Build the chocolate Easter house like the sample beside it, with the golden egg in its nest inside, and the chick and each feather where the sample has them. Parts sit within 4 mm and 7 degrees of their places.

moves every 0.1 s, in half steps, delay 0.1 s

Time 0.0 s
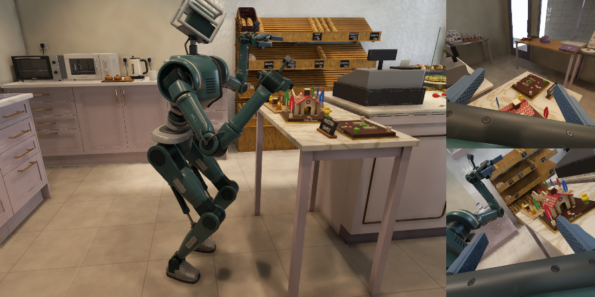C520 R556533542522508597592530477110e493584491 L576496653577512437436523427110e528560709

hold
R500496500 L500496500
R500484500e500484500 L500484500e500484500
R500468500e500466500 L500468500e500468500
R500454500e501456498 L500454500e499454502
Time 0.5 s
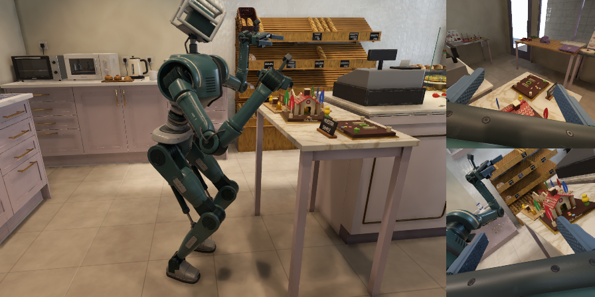C520 R556530542522507597592530477110e494583491 L576493653577512437436523427110e528558709

R500450500e504454497 L500450500e499448506
R500456500e503458499 L500454500e499454502
R500460500e500460500 L500458500e500458500
R500458500e500460500 L500460500e500460500
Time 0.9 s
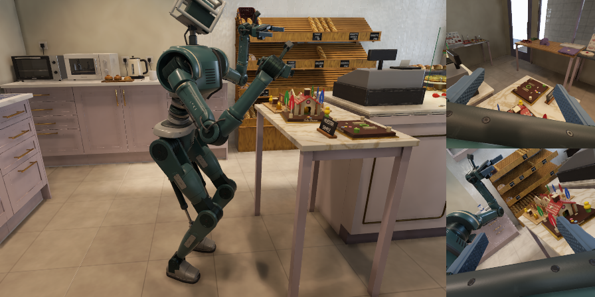C520 R556520542522508597592530476110e494573491 L576482653577512437436523427110e528548710

R500462500e500460500 L500462500e501464498
R500462500e500460500 L500462500e500462500
R500462500e500462500 L500462500e500462500
R500468500e496466503 L500468500e500470496
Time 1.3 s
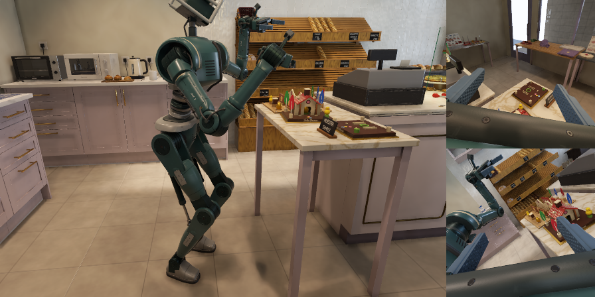C520 R556510542522508597592530477110e494562491 L576473653577512437436523427110e528537710

R500484500e494478504 L500484500e502486492
hold
hold
R500498500
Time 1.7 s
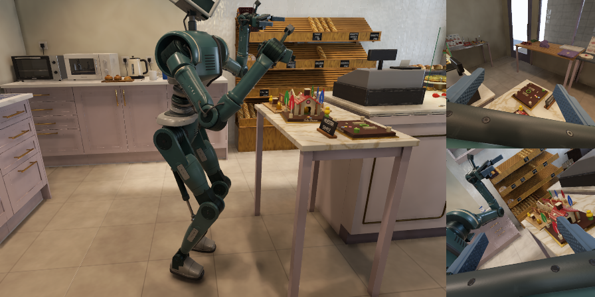C520 R556509542522508597592530476110e493560491 L576471653577513437436523427110e528535709

hold
hold
B501500503
B504501510
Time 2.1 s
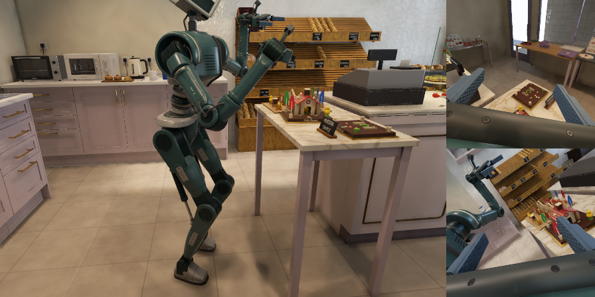C520 R556508542522508597592530477110e493560491 L576471653577512437436523427110e528535709

B507502520
B510503530
B513504539
B516505547
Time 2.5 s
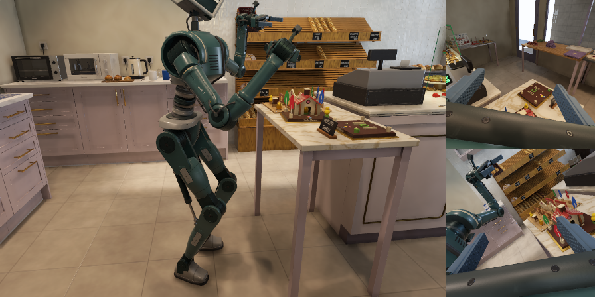C520 R563508549515508599594530483110e502560493 L575471661581512443442523422110e524535712

B518506555
B520507561
B522508567
B524509572
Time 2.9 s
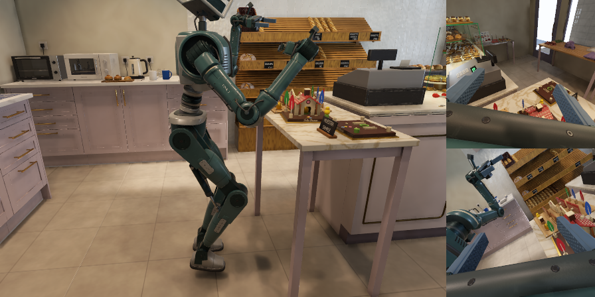C520 R578508568498508600595530500110e526560502 L570471681590512458456523413110e513535722

B526509576
B526509578
B526510579
B526510580
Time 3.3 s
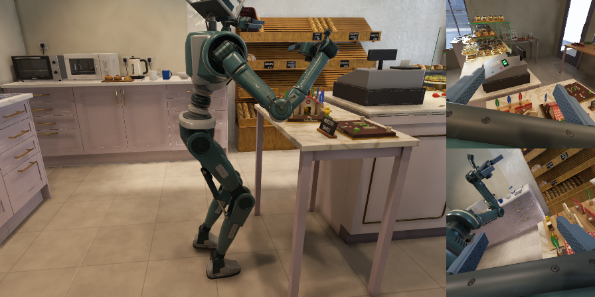C520 R594508597475507596593530522110e558560521 L559471705597513480477523405110e494535731

B527509579
B526509577
B525509574
B523508570
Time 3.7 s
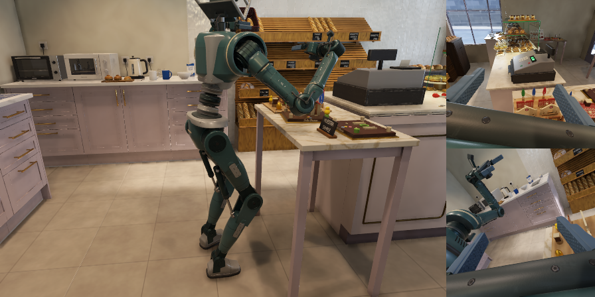C520 R602508634450507586584530546110e591559555 L540471729599513506503523403110e468535737

B521507565
B519507558
B517506551
B515505543
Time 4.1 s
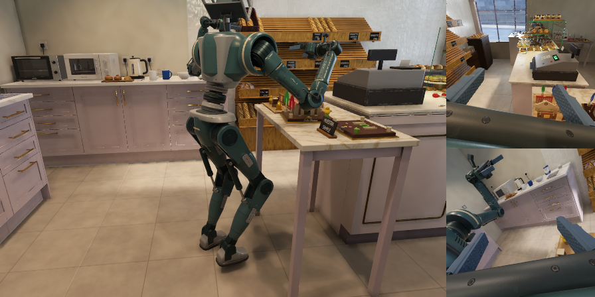C520 R602508658436508577575530559110e602559574 L525471741597512522519523405110e454535737

B512503534
B508502525
B505502517
hold
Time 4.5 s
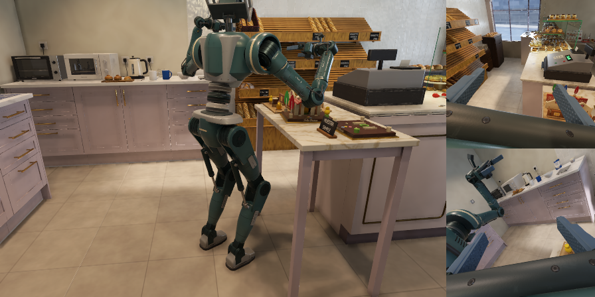C520 R600508671429508570569530566110e609559590 L516471747594512532528523407110e444535736

hold
hold
hold
hold
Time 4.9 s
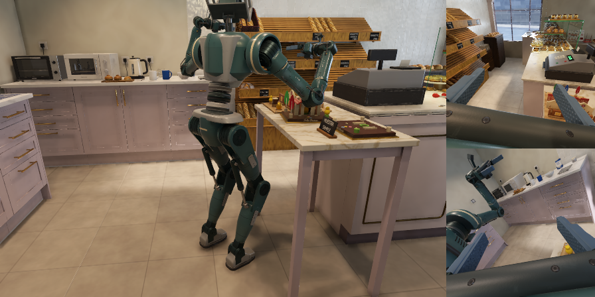C520 R600508672429507570569530566110e610560592 L515471747594512532529523407110e443535735

hold
R497500501498500499500
R491504505494498499500
R480506513489498499500
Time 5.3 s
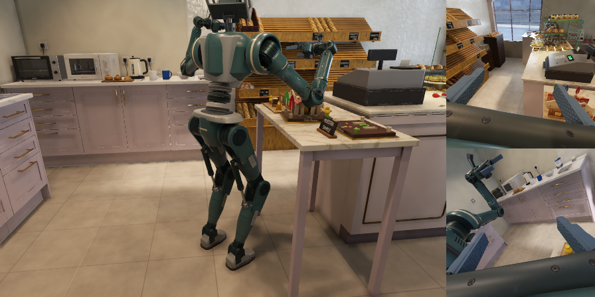C520 R599508672429509570569531566110e610559592 L515471747594512532529523407110e443535735

R471510519483498498500
R460516523475496497500
R452522525469498496500
R447528527462500495500
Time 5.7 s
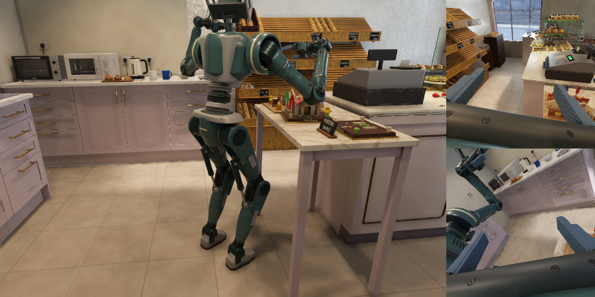C520 R592511676427520566568540562110e612557594 L515471747594512532529523407110e443535735

R442534527458502490500
R439542524454506489500
R438548521453510486500
R441556516452514483500e518460527
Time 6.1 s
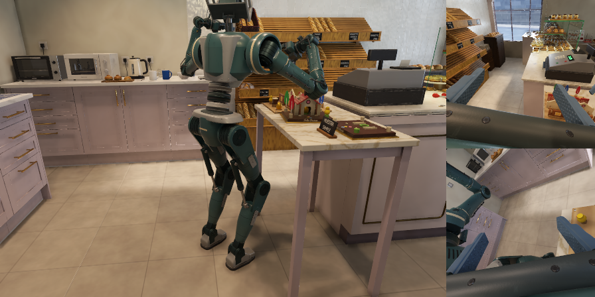C520 R579520682432546557572553545110e616550599 L515471747594512532529523407110e443535735

R447562512453520482500e520454523
R455566505455526478500e519452520
R465568498459530475500e519446520
R477570493461536474500e518444518
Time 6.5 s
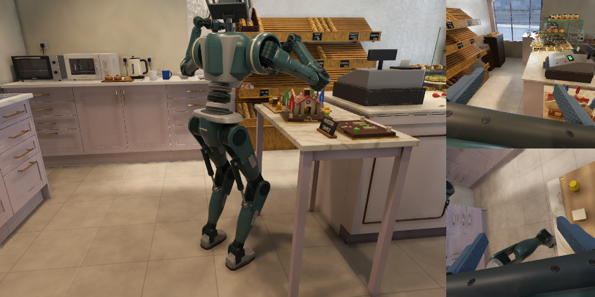C520 R568533684450573546585551513110e620541604 L515471747594512532529523407110e443535735

R490572488467540473500e516444517
R502570483474540472500e514444513
R511564478478542472500e513446511
R519558476485542472500e507446512
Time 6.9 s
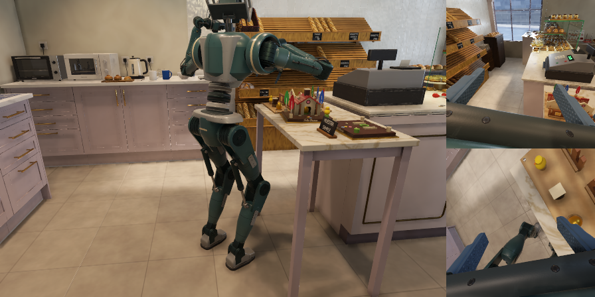C520 R566549681480590538592531477110e623528608 L515471747594512532529523407110e443535735

R526554475490542475500e504450511
R532546476494540475500e505450507
R535538475498536477500e505452504
R536532473501532480500e501454503
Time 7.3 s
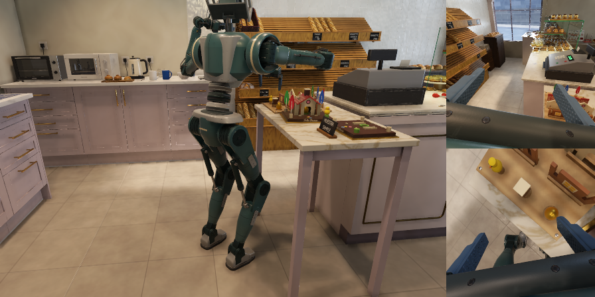C520 R573561675512594533583509445110e625515610 L515471747594512532529523407110e443535735

R536526476503530481500e502464501
R533518478503526484500e501470503
R528514480504520487500e499468502
R523510485505516489500e500476500
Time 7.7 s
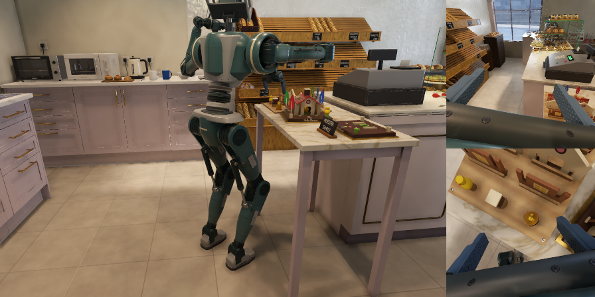C520 R580565671528591532572502431110e625509610 L515471747594512532529523407110e443535735

R517506488504512493500e501486498
R512506493502508496500e497490501
R506502496501504498500
hold
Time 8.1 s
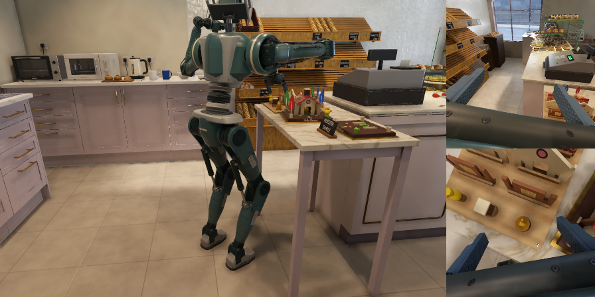C520 R583567668535588531567500425110e625505610 L515471747594512532529523407110e443535736

hold
hold
R501522503498500499460
R503544508498500499460
R506554510500500500460
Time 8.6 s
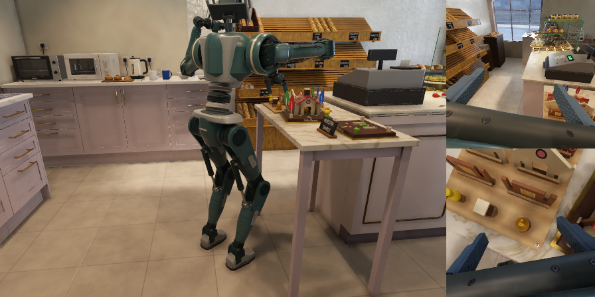C520 R583568669535588531566500425107e625506610 L515471747594512532529523407110e443535736

R509554509500500500460
R507552508500500500467
R507546508
R506536505e500514500
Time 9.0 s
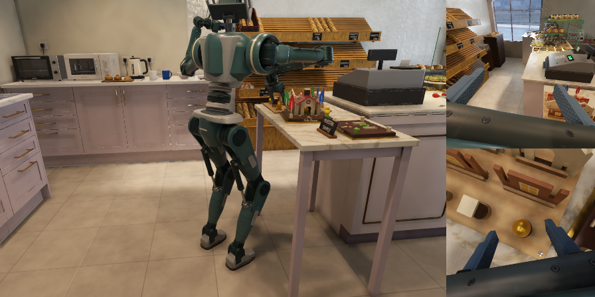C520 R585580670536588531566499425071e625513612 L515471747594512532529523407110e443535736

R505526503
R503518504
R501512503
hold
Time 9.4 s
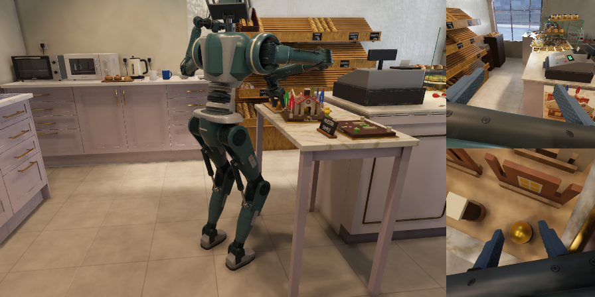C520 R586587671535588531566499425056e624516612 L515471747594512532529523407110e443535735

hold
R500500500499500502476
hold
hold
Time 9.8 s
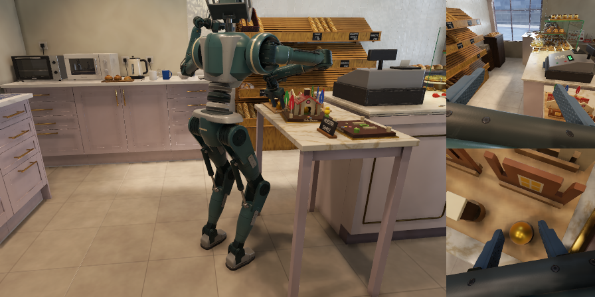C520 R586587672535589531567499425050e624516612 L515471747594512532529523407110e443535735

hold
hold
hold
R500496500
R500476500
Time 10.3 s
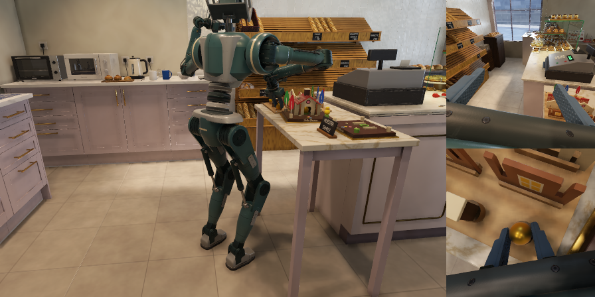C520 R586587672535589530567499425033e624516612 L515471747594512532529523407110e443535736

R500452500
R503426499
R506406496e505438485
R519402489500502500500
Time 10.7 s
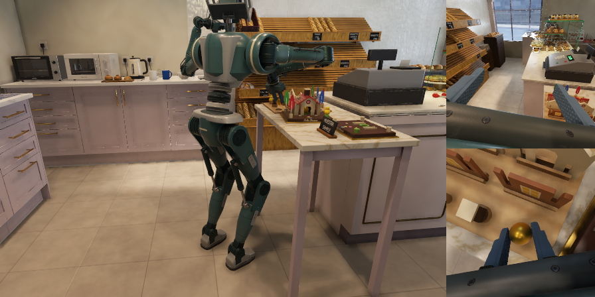C520 R586577672535589531567500425034e625511610 L515471747594512532529523407110e443535736

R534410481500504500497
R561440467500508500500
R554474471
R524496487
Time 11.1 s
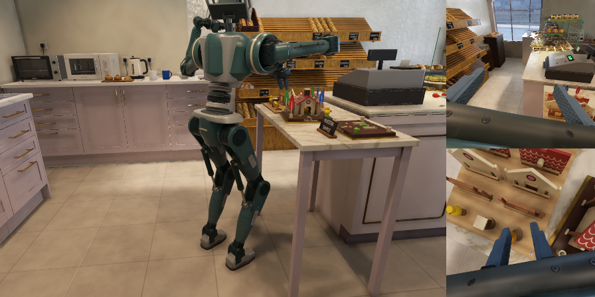C520 R594559667536589530564500423031e628500599 L515471747594512532529523407110e443535735

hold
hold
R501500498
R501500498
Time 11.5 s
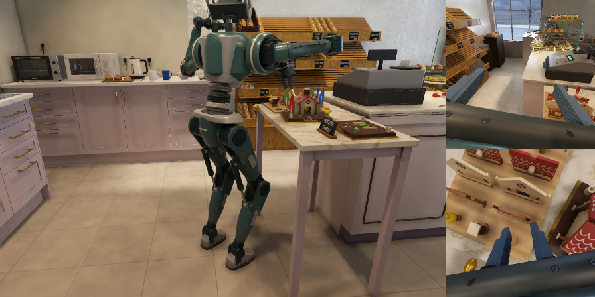C520 R597558666536589529564500423031e628500595 L515471747594512532529523407110e443535735

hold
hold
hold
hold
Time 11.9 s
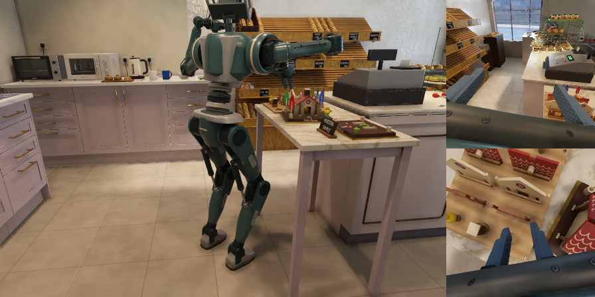C520 R597558666536589529563500423031e628500595 L515471747594512532529523407110e443535735

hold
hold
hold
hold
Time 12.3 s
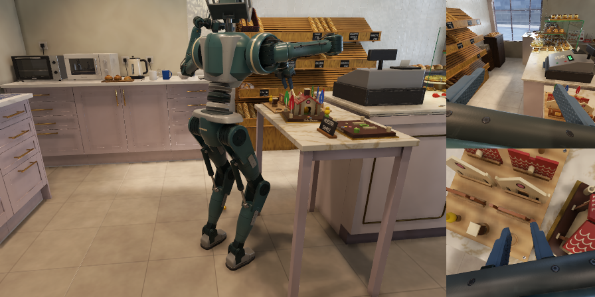C520 R597558666536589529563500423031e628500595 L515471747594512532529523407110e443535735

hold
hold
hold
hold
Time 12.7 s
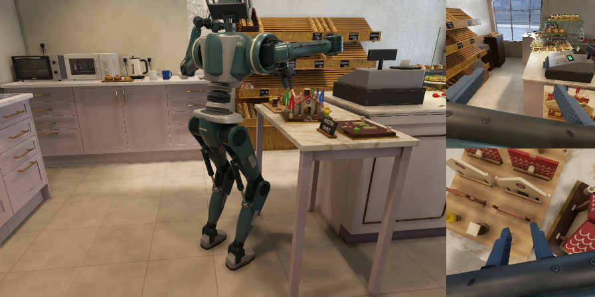C520 R597558666536589529563500423031e628500595 L515471747594512532529523407110e443535735

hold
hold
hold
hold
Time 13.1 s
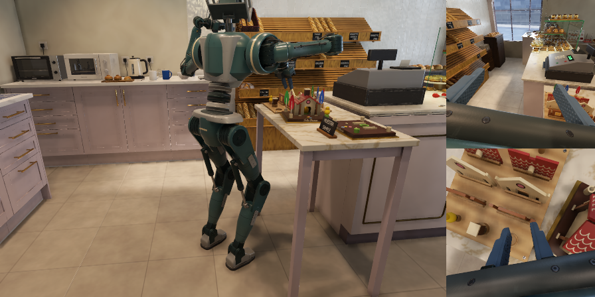C520 R597558666536589529563500423031e628500595 L515471747594512532529523407110e443535735

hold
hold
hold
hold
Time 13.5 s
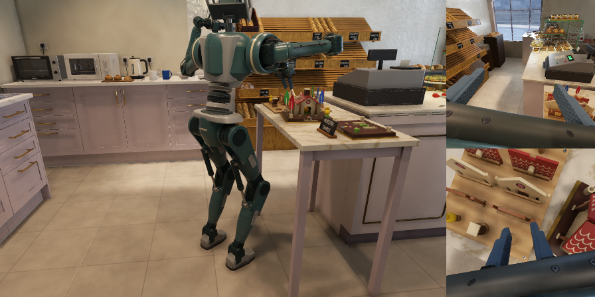C520 R597558666536589529563500423031e628500595 L515471747594512532529523407110e443535735

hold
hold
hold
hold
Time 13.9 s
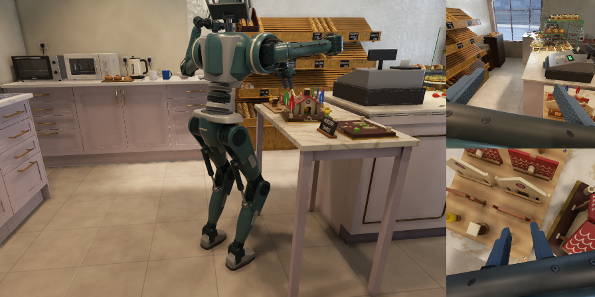C520 R597558666536589529563500423031e628500595 L515471747594512532529523407110e443535735

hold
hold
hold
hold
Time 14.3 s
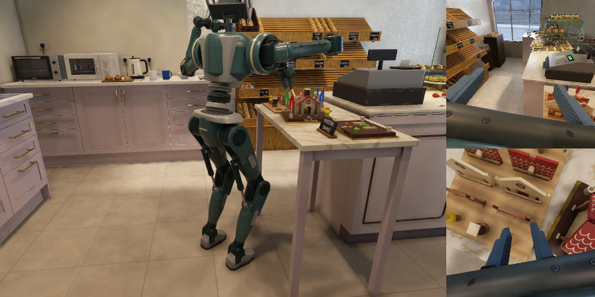C520 R597558666536589529563500423031e628500595 L515471747594512532529523407110e443535735

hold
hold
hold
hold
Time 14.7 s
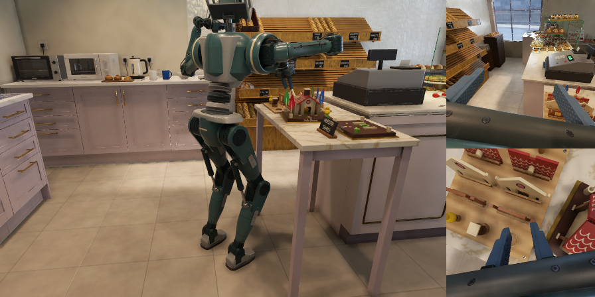C520 R597558666536589529563500423031e628500595 L515471747594512532529523407110e443535735

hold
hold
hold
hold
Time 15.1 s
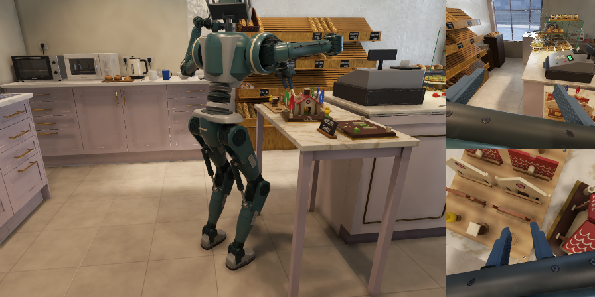C520 R597558666536589529563500423031e628500595 L515471747594512532529523407110e443535735

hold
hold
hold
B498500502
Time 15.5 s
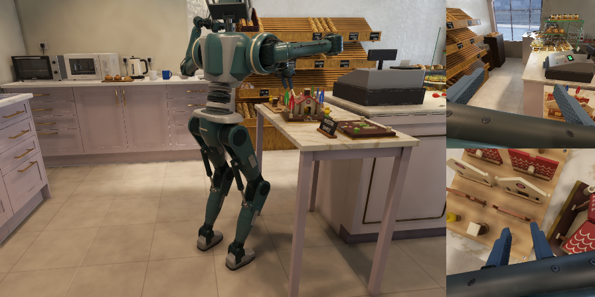C520 R597558666536589529563500423031e628500595 L515471747594512532529523407110e443535735

B490501509
B478502519
B466503530
B456503539
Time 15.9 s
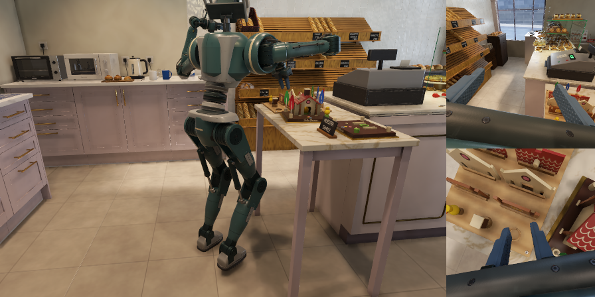C520 R591559666535589531566500425031e625500596 L506471744592513536532523408110e436535731

B447503546
B441503551
B437504555
B436504557
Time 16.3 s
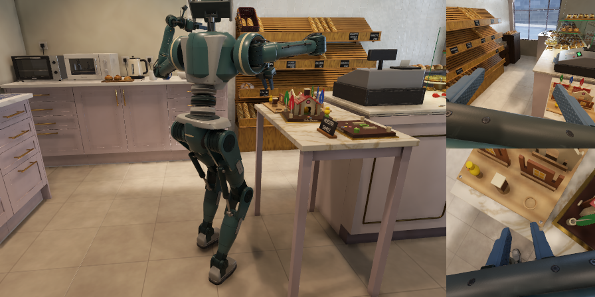C520 R564558662530589535577500436031e610500598 L469471727586512549545523414110e405535706

B437503556
B441503553
B447503547
B454503540
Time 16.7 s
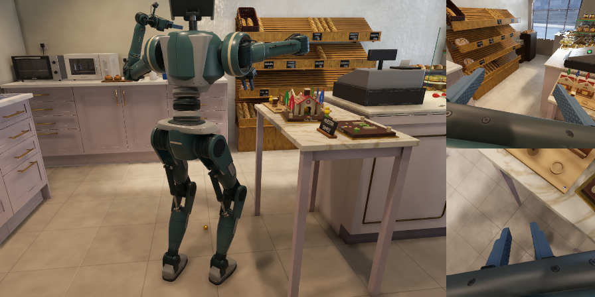C520 R535558654524588540586500449031e591500599 L430470701577512563559523423110e370535670

B464502532
B475502523
B487501512
hold
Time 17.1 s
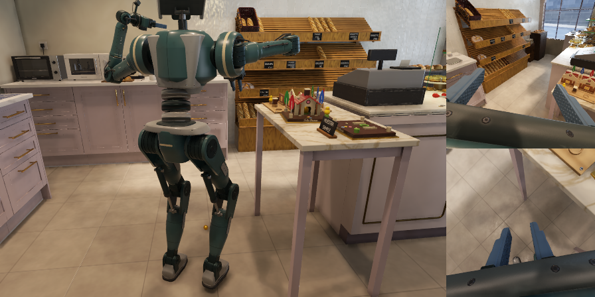C520 R521558647520588542590500457031e579500597 L412470685571512569566523429110e352535644

hold
hold
hold
hold
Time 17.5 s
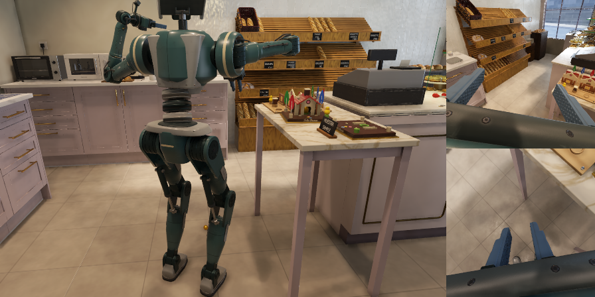C520 R521558647520589542590500457031e580500597 L413471686571512569566523428110e352535644

hold
hold
B501501502
B504504508
B508509517
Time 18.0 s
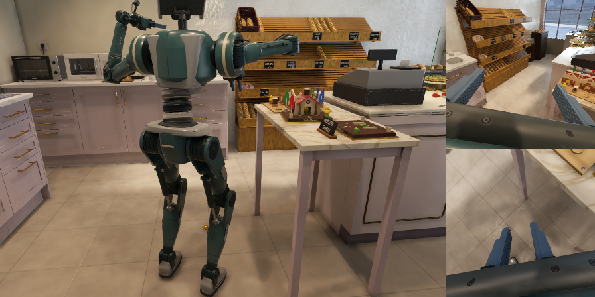C520 R520558649520588542591500458031e579500599 L411470686570512570566524429110e351535644

B512515527
B516520536
B520524543
B523528550
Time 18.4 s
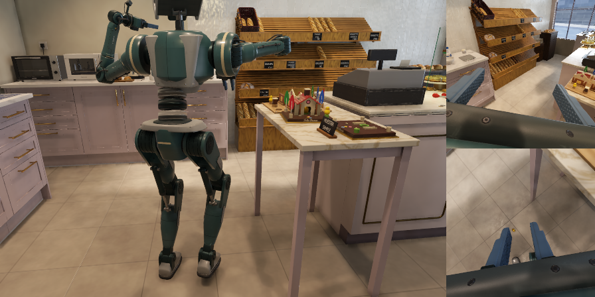C520 R509558661516588544594500466031e573500613 L397470689564512576572524435110e342535643

B525531556
B527534561
B528536564
B529538567
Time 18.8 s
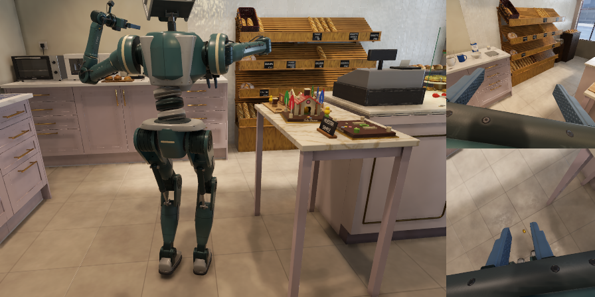C520 R482558685508589546599500483031e555500647 L367471692550512586583523449110e322535637

B530539569
B530538569
B529538567
B528536564
